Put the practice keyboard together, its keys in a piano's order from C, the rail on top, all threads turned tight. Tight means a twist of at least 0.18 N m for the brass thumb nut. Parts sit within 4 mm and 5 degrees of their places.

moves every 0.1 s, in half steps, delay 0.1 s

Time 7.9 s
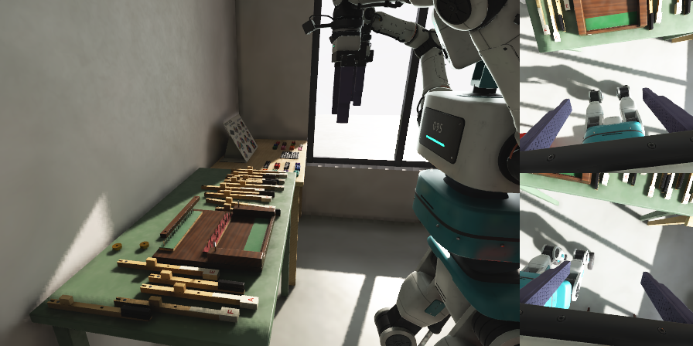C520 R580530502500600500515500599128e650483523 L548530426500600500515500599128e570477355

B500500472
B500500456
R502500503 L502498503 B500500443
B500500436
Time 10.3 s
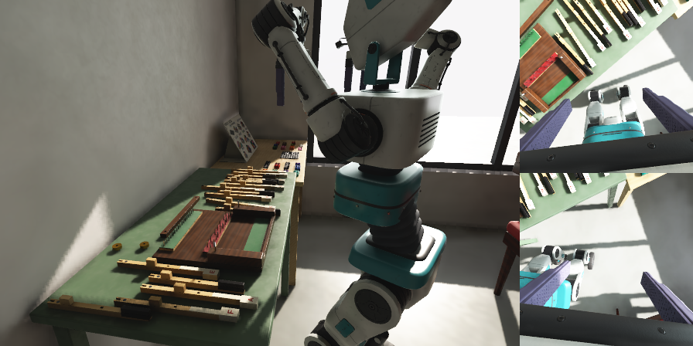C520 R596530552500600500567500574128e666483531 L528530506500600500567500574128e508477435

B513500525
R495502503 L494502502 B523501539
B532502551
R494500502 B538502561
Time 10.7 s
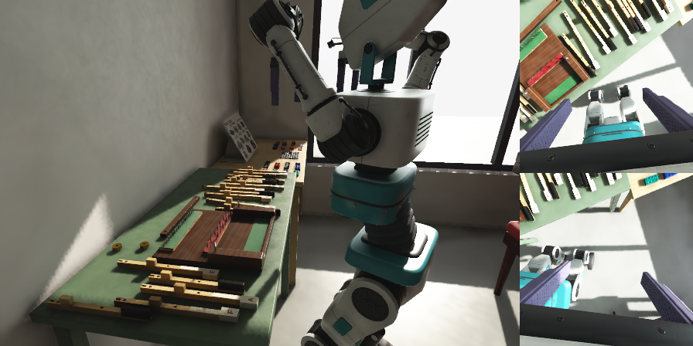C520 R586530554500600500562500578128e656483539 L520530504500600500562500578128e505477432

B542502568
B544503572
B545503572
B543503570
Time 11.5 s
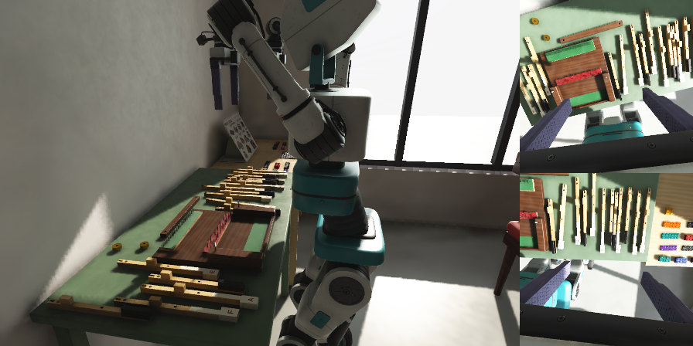C520 R510530559500600500526500596128e582482573 L470530487500600500526500596128e485477415

B512500521
R506500501
R506500501 L502500503
hold
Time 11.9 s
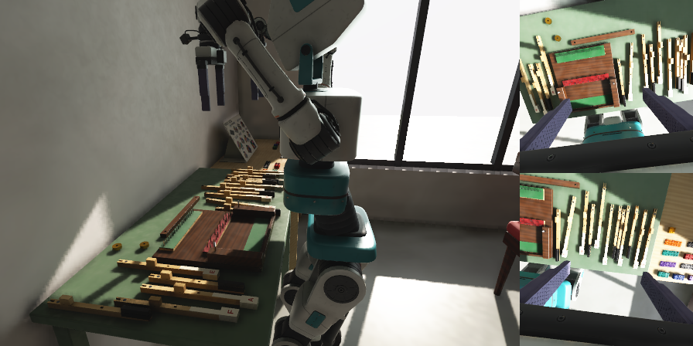C520 R497530557500600500519500598128e568482575 L463530482500600500519500598128e482477411

L500500500
R498500501
hold
hold
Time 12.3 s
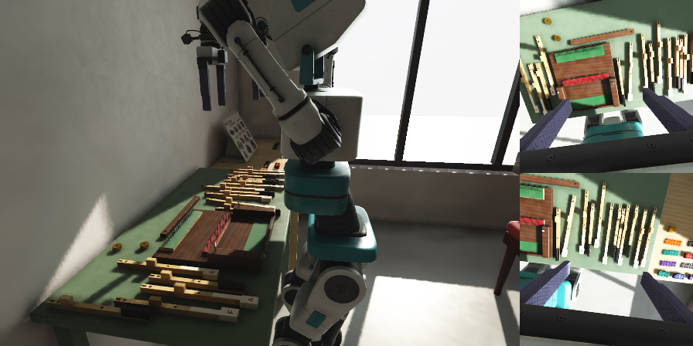C520 R499530557500600500520500598128e569483575 L463530482500600500520500598128e482477411

hold
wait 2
R497502507500504500500
R493506522499512503500
R487514542497522507500e502526525
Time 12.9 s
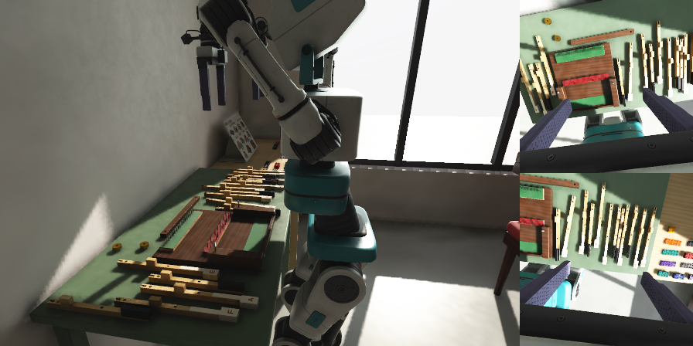C520 R498530557500600500521500598128e568483576 L463530482500600500519500598128e482477411

R482522560497530509500e504542538
R477534578497540509500e502550542
R474546592494548509500e501560545
R476562600493556507500e499572549
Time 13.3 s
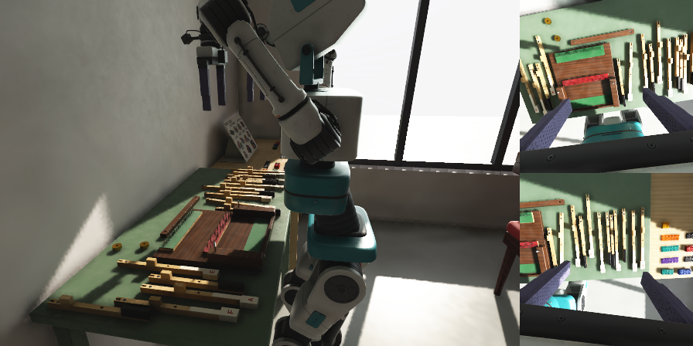C520 R495535570494600499542504591128e569491583 L463530483500600500519500598128e482477411

R476580605494560506500e497582550
R477598606495564503500e493590548
R480614600494566502500e490598543
R483628590493564497500e486604536
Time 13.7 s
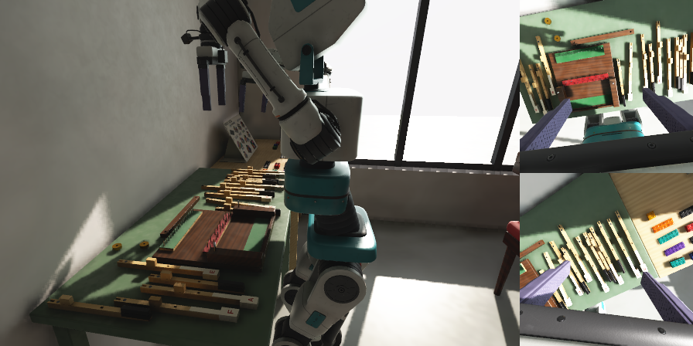C520 R490551592488599497577511563128e569508593 L463530483500600500520500598128e482477411

R486636577496562493500e483608528
R488642561499558491500e482604519
R490640543501552490500e482598512
R492630527501546490500e474592505
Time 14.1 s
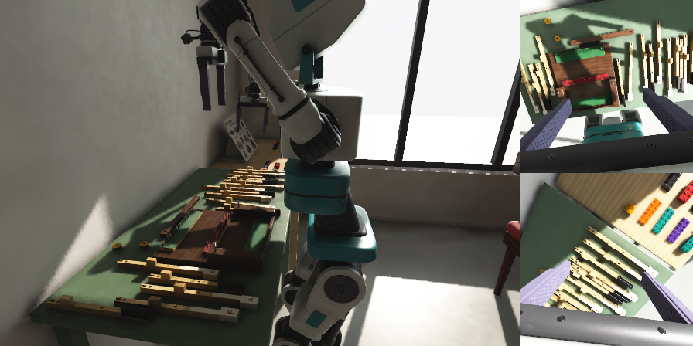C520 R487581609491600497597510521128e565531600 L463530483500600500519500598128e482477411

R491618516502540492500e476578499
R492600506503532493500e482566495
R496582501503524493500e484552494
R496560498503516493500
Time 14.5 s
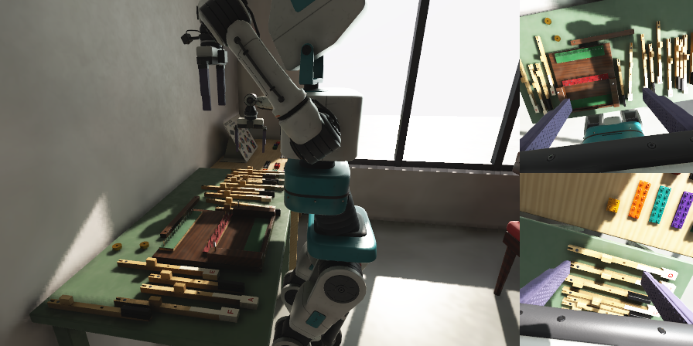C520 R485607613497600499600503491128e560549600 L463530483500600500519500598128e482477411

R496538498502510496500
R499516498
hold
R500498500
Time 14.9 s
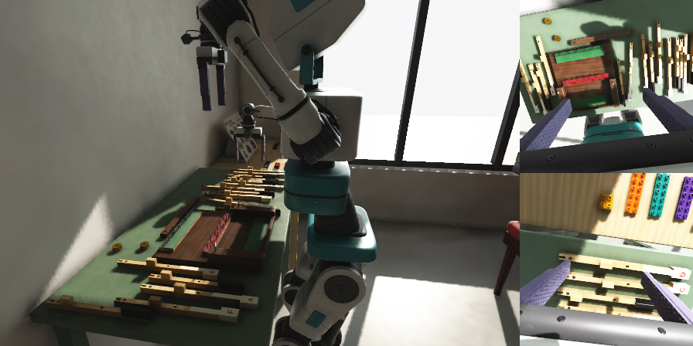C520 R484616613500600500598500482128e558555599 L463530482500600500519500598128e482477411

hold
R500500500500500500460 L500500500500500500460
R500502500500500500460 L498506494500496500460
R500506500500500500460 L498516482500490500460
R500512500500500500460 L495532467500480500500
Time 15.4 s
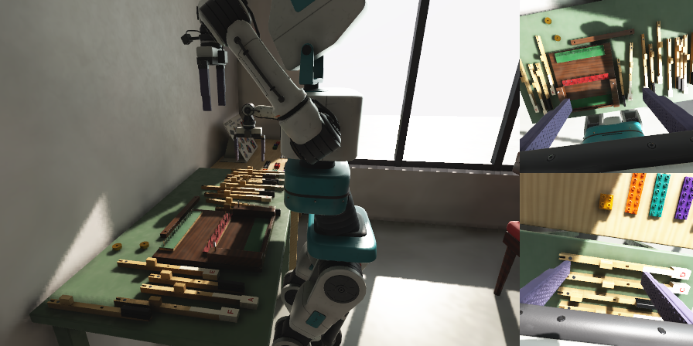C520 R484616613500600500598500482122e558555599 L463531482500600500518500598128e482477411

R500520500500500500460 L491548451500470500460
R500528500500500500460 L490556442500466500460
R498534501500500500460 L490558437500464500460e503504440
R498532501501500502480 L490558437500462500476e507504442
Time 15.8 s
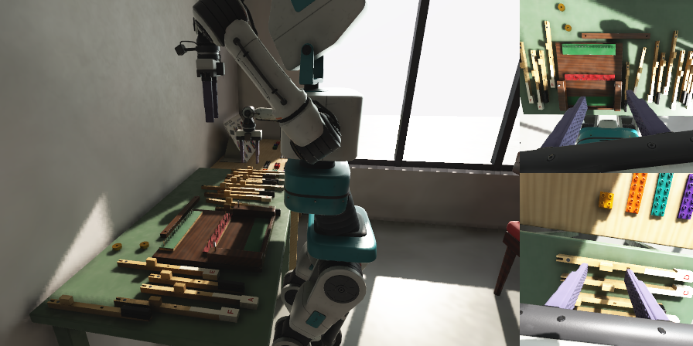C520 R484620613500600500598500482056e558556599 L461540472500600500498500600060e481478400

R500528500 L491558439500462500500e507506445
R500520500 L491560439500464500500e504508449
R500516500 L491560439500464500500e506510451
R500510500 L491558439499462498500e507512452
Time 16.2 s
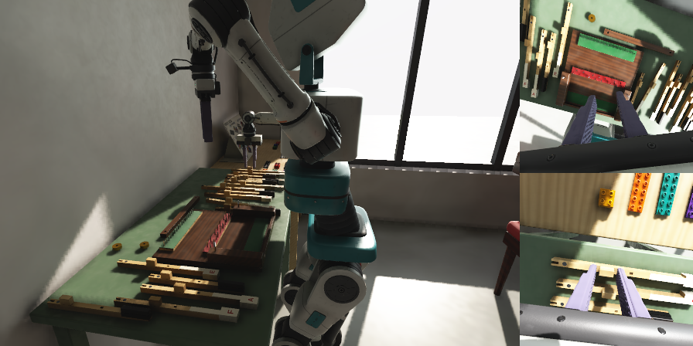C520 R484626613499600500598501482036e558558598 L459553459500600500470500596036e482479388

R500508500500500500479 L490558437499462498500e502518453
L490560437500464500500e488536443
R500504500 L489560440498464501500e486544442
L489560440498464501500e488548443
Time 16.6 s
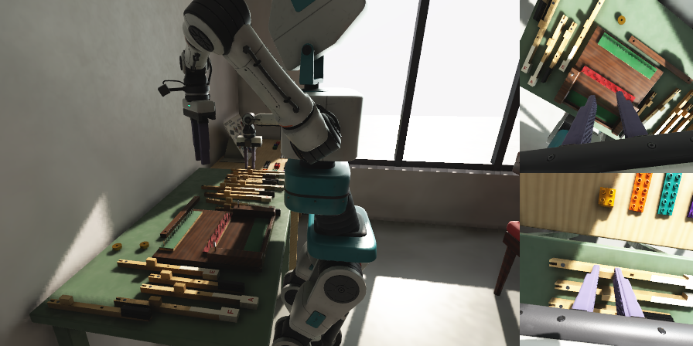C520 R484627613499600500598501482025e558559598 L457566445500600500445500583036e482484376

L491560439500464500500e493552442
L491560439500464500500e491564439
L489560440500462500500e493572440
R500496500 L489558440498462501500e500572442
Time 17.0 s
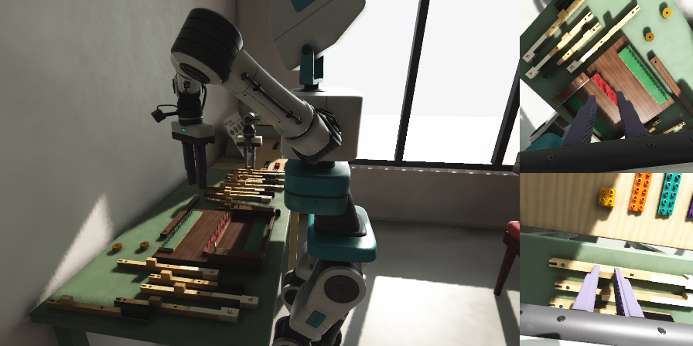C520 R484627613499600500598501482025e558559598 L455580432500600501424500565036e480496363

R500482500 L489558440498464501500e506570448
R499454496 L489560440499464498500e512570449
R498426487 L492564441499462498500e516562456
R494420463 L492566445498464501500e518560462
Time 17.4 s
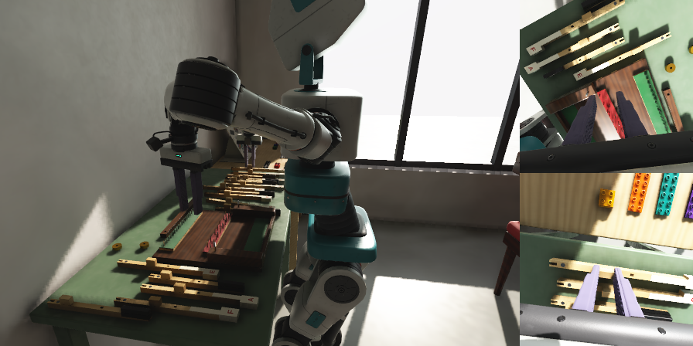C520 R484623613499600500598501482025e559557598 L452593419500600500409500541036e481512351

R488432436 L492568452498466501500e517558467
R483452413 L494560466500476500500e513548477
R481468402e470512498 L496546483e505530489
R483482398e466504499 L499526496498498501500
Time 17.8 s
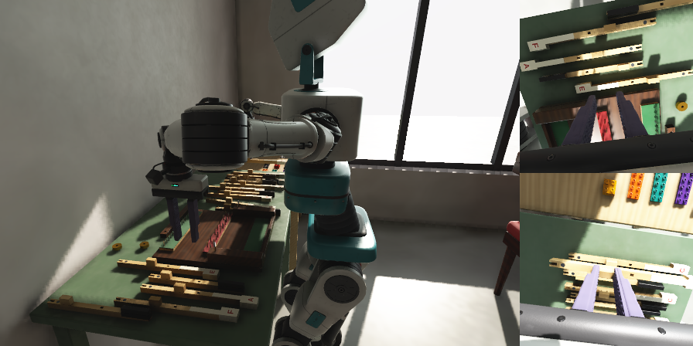C520 R482608600499600501598501482025e556556599 L451607409501600500402501518036e485524343

R482490397e459508496 L500510500
R481496395497500499500e453510495
R481498395e448506494
R481500395e441502491
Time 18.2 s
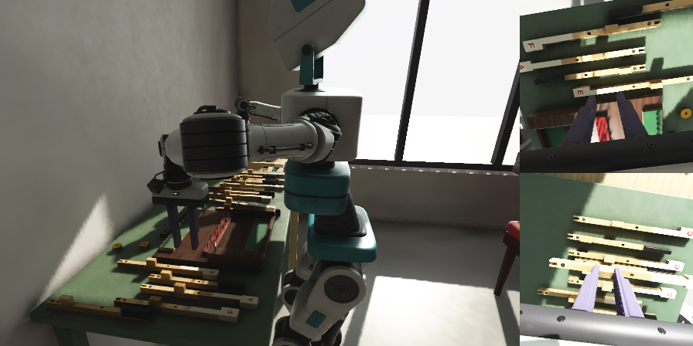C520 R478606577500600501598501482025e547557598 L450611408500600499401500517036e484526344

R481500395e433498487
R481500395e428496483
R481500395e426492479
R481500395e424486476
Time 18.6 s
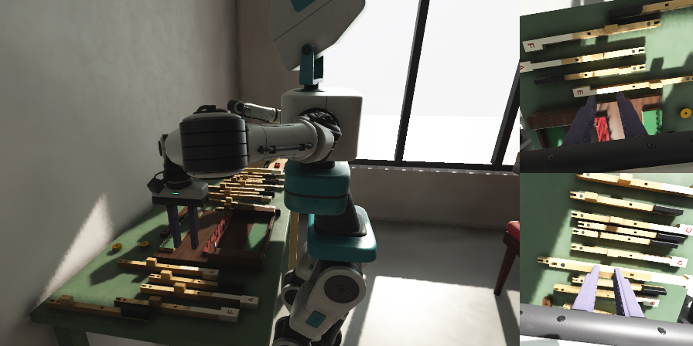C520 R473606554500600501598500482025e533558596 L450611408500600499401500517036e484526344

R481498395e418486468
R481498395e415484458
R481500395e416480453
R481500395e418482446
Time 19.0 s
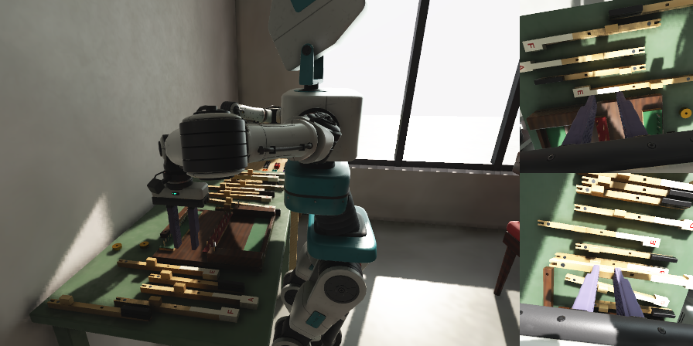C520 R469605531500600501598500482025e515555588 L450611408500600499401500517036e484526344

R482500397e423482438
R482500397e427480433
R481500395
R481502395
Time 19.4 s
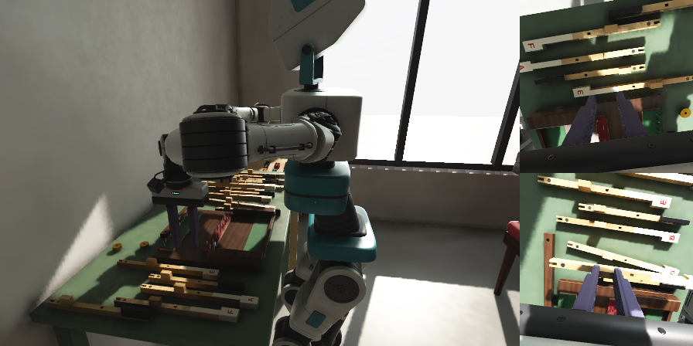C520 R465606509500600500598500482025e497550575 L450611408500600499401500517036e484526344

R481502395
R481506400
R483512406
R488518428498498501500
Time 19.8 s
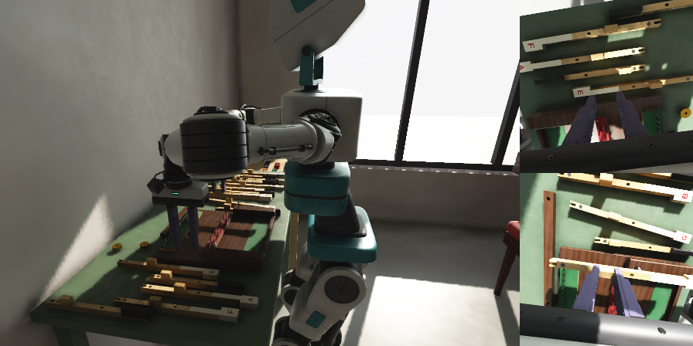C520 R460606486500600500598500482025e484551556 L450611408500600499401500517036e484526344

R493522461
R497518485
hold
R500502500500500500500
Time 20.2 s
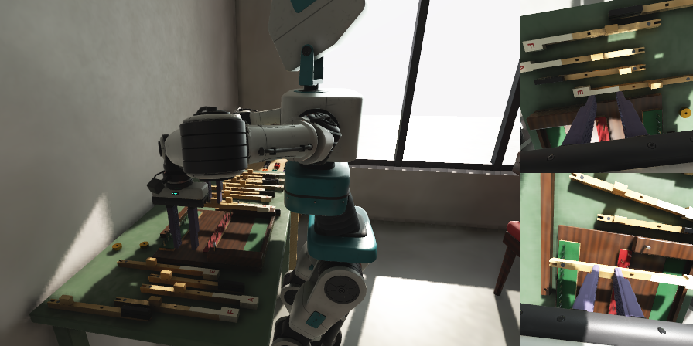C520 R458611476500600500599500483025e481552547 L450611408500600499401500517036e484526344

hold
hold
R500506500
R497516499
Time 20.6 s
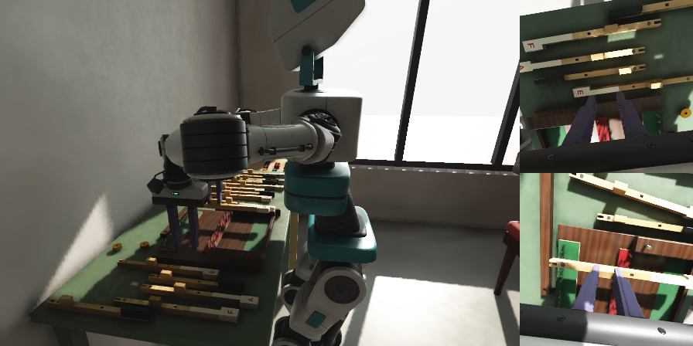C520 R458611476500600500599500483025e481552547 L450611408500600499401500517036e484526344

R497524499
R500528500
R500530500
R500528500
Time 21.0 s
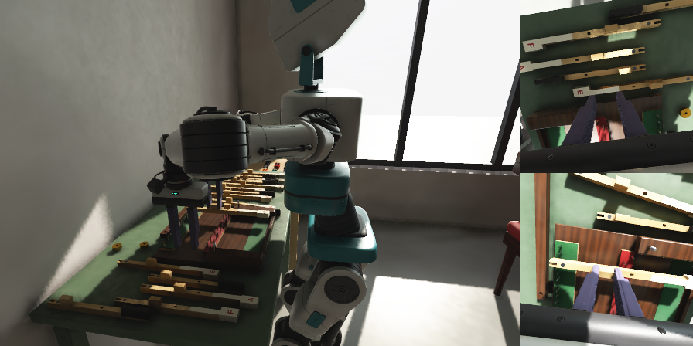C520 R458617476500600500599500483025e481555547 L450611408500600500401500517036e484526344

R500522500
R500514500500500500511
R500508500
hold
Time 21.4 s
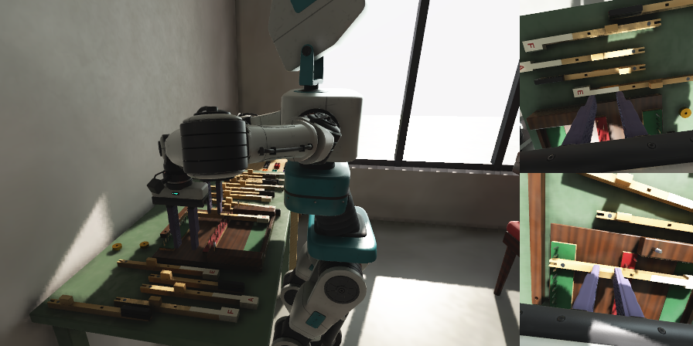C520 R458621476500600500599500483025e482557547 L450611408500600500401500517036e484526344

hold
hold
R501492504 L503500508
R503484512 L504500521
R507480536 L507500546
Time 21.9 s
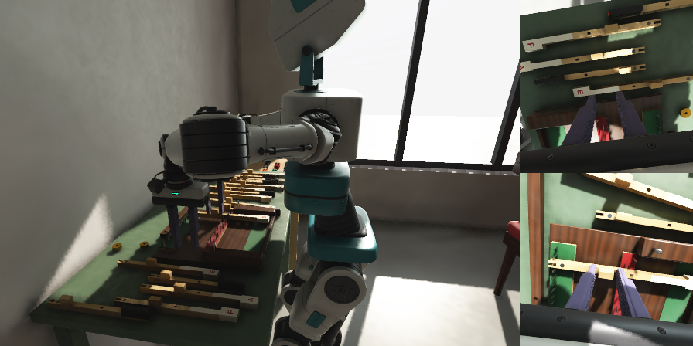C520 R458620476500600500599500483036e482557547 L451611409500600500401500517036e484526344

R514484568 L511498574
R519490593 L514498594e436476567
R521494604 L517500602e433478580
R522496605 L518500606e438478587
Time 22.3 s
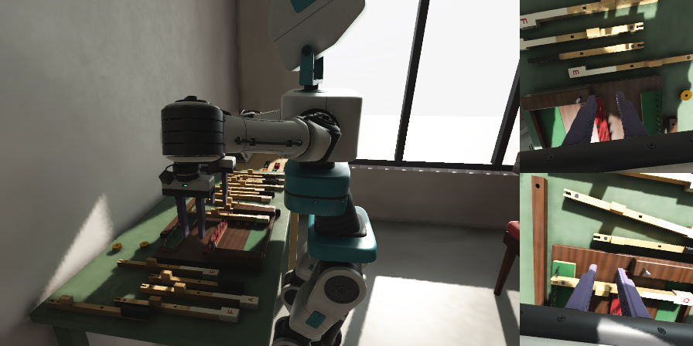C520 R461617489499600500599501483036e487555560 L453610423500600499401500517036e473522354

R522498605 L519500605503500501500e446484591
R520500607 L518500606e453488596
R522500605 L518500603
R522500605 L517500604
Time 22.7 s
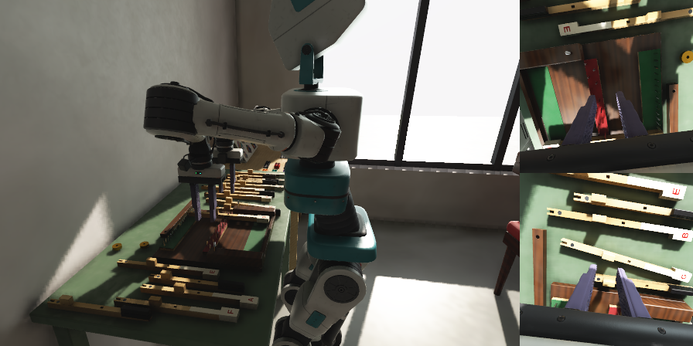C520 R466616512499600500599501483036e501553579 L457611446500600500401500517036e461519375

R521500604 L518500606
R521500604 L518500606
R520500607 L517502604
R520500607 L518506603e497506600
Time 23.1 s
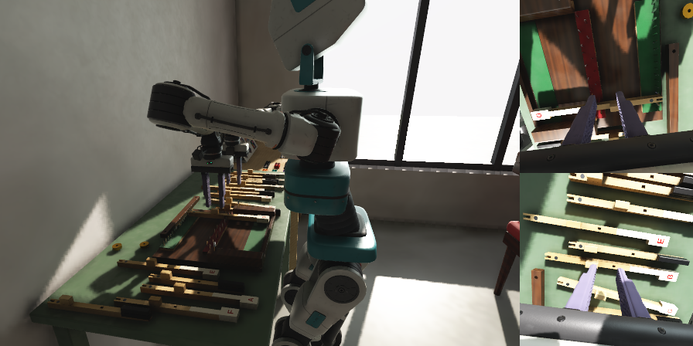C520 R471616535499600500599501483036e520550592 L461611469500600499401500517036e455519398

R522500605 L517512604
R522502605502502499500 L515522595
R520504607 L513536585
R520506602 L507542558
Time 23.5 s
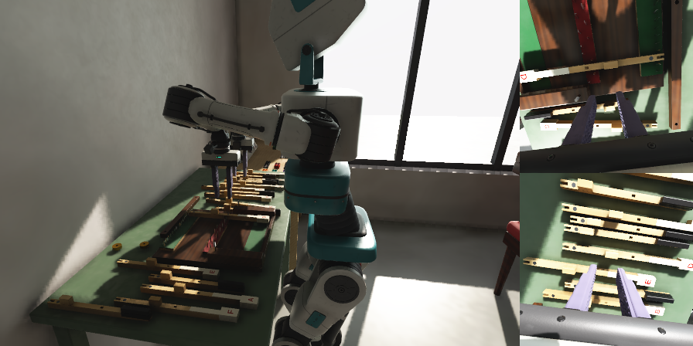C520 R476617558500600500598500482036e539546599 L465613491500600499401500517036e456523421

R518512596 L503538527
R514516572 L499524506
R509520542 L499510498
R505518518
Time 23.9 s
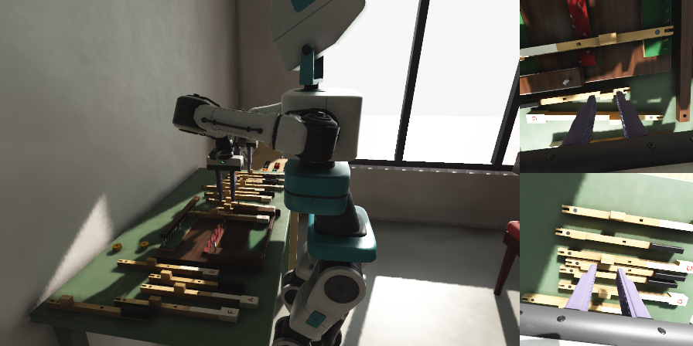C520 R480619578500600500598500482036e551543601 L466621499500600500401500517036e457528429

hold
hold
hold
hold
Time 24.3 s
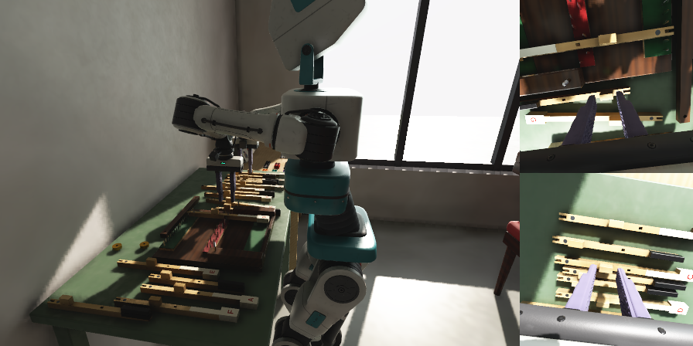C520 R480621581500600500598500482036e552543601 L466621499500600500401500517036e457528429

L500508500
L501518502
L501524502
L498526501
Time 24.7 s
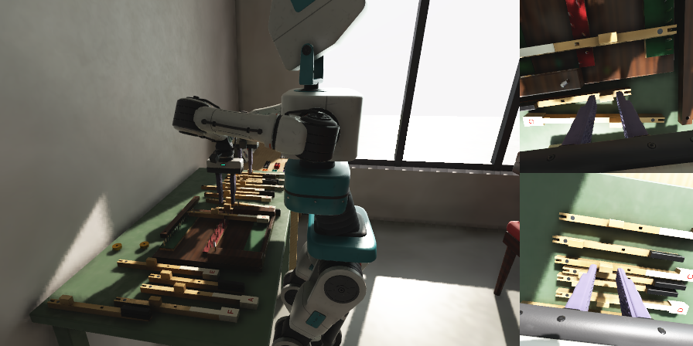C520 R480621581500600500598500482036e552543601 L466624499500600500401500517036e457529429

L498522501
L500514500
L500506500
hold
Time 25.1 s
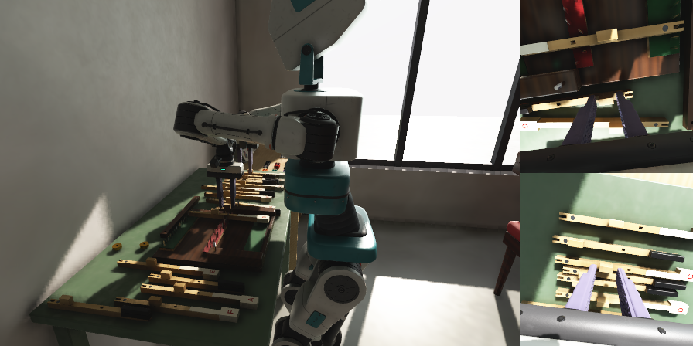C520 R480621581500600500598500482036e552543601 L466628499500600500401500517036e457532430

L500500500500500500478
hold
hold
hold
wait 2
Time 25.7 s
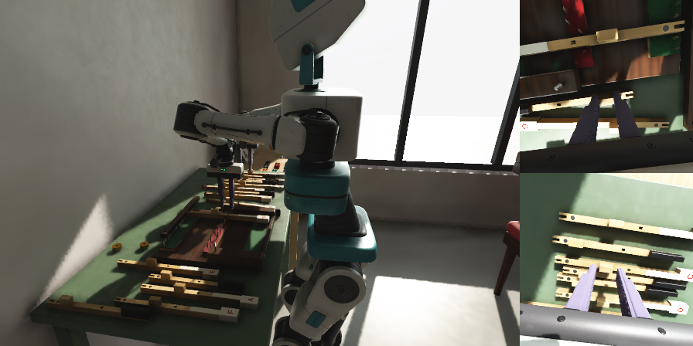C520 R480621581500600500598500482036e552543601 L466628499500600500401500517025e457532430

hold
L500490500
L500474500
L500450500
L499430498
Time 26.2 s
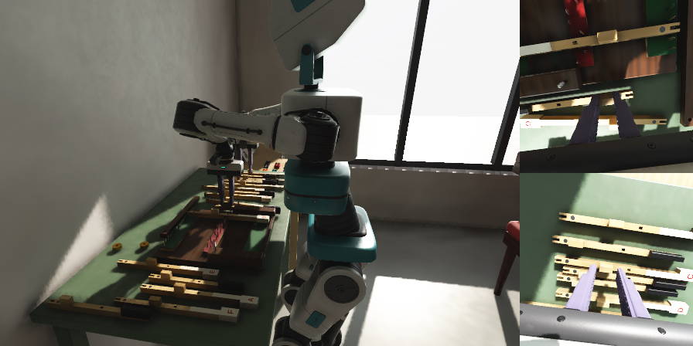C520 R480621581500600500598500482036e552543601 L466624499500600500401500517025e457531430

L492418491
L483418478
L463444455
L445476436e491482436
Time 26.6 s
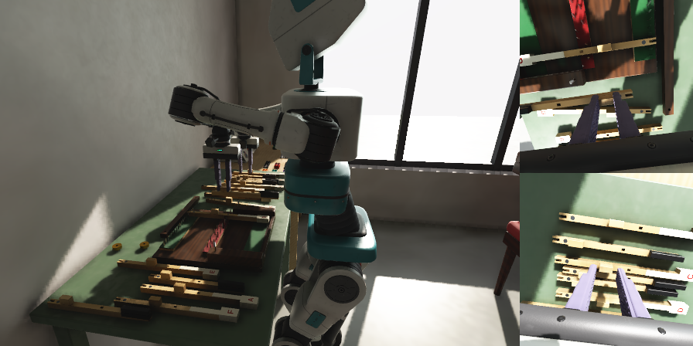C520 R480621581500600500598500482036e552543601 L463607496499600501401499517025e457522425

R498500501 L437494427
L437502427
L440512432
L450518442
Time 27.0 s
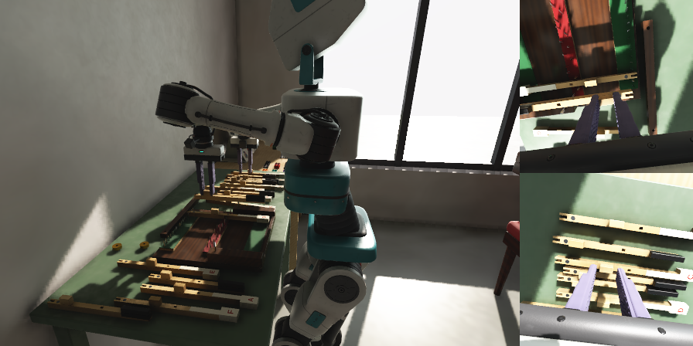C520 R480621581500600500598500482036e552543601 L450606480500600501401500517025e455520409

L468522463
L487522484
L498514497
hold
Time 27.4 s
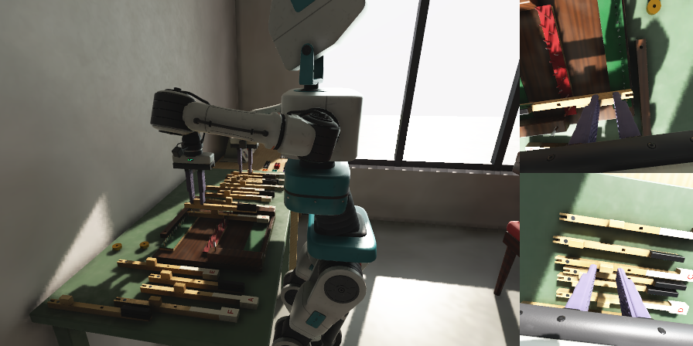C520 R480621581500600500598500482036e552543601 L444610474500600500401500517025e454523402

L500500500
hold
L500502500
R500508500 L501512502
R500516500 L501522504499500498500
R500526500 L501528504
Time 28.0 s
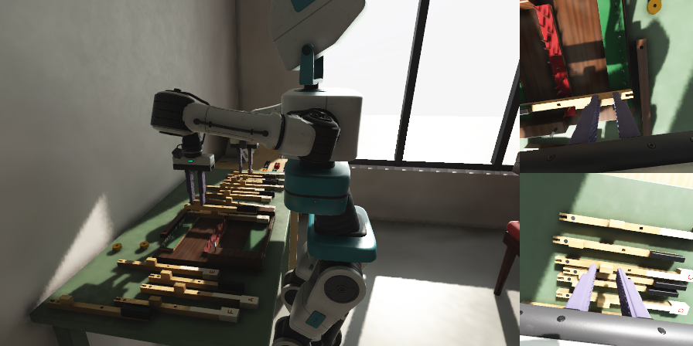C520 R480622581500600500598500482036e552544601 L444612474500600500401500517025e454524402

R500528500 L499530503
R500522500 L500530500
R500514500500500500479 L500526500
L500518500
